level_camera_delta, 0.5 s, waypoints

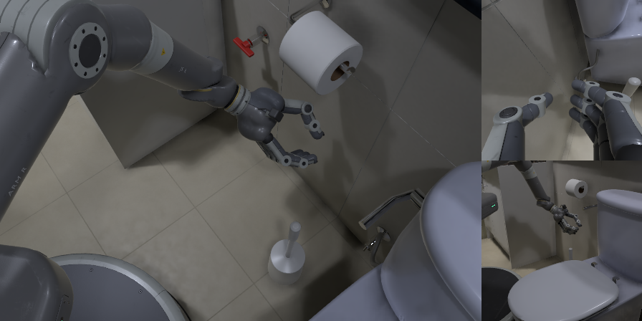R 122 836 465, 80 56 -23, -50 39 -78, 32, tips 0 -29 176, 30 26 178, 0 26 178, -30 26 178. Camera 1297, -3 89 45, 100 3 0

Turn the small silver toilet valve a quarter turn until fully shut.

R580540399461522510499t500500500i500500500m500500500r500500500
